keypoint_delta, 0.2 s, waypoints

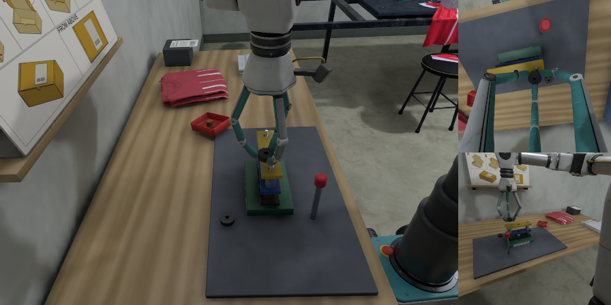R 55 380 450, 0 100 0, -65 0 -76, 26, tips 0 -20 199, 18 9 199, -16 10 199. Camera 542, -2 64 77, 100 4 0

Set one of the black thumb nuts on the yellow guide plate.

R506501496491500489511500512t500507498i488495496m511495496
